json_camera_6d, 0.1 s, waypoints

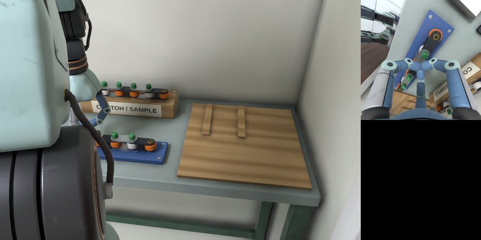R -217 18 707, 1 82 57, 15 -56 81, 0, tips 0 -7 133, 7 4 133, -7 4 132. Base. Camera 1326, -1 -82 -57
{"arm": {"position": [-0.217, 0.018, 0.707], "rotation": [-0.989, -0.073, 0.128, 0.147, -0.563, 0.814], "gripper": 0.000, "thumb": [0.000, -0.007, 0.133], "index": [0.007, 0.004, 0.133], "middle": [-0.007, 0.004, 0.132]}, "base": [0.000, 0.000, 0.000]}

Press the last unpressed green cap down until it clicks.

{"arm": {"position": [-0.235, 0.022, 0.712], "rotation": [-0.988, -0.077, 0.133, 0.153, -0.562, 0.813], "gripper": 0.001, "thumb": [0.000, 0.000, 0.128], "index": [-0.003, -0.002, 0.126], "middle": [0.002, -0.001, 0.126]}, "base": [-0.001, 0.000, 0.000]}
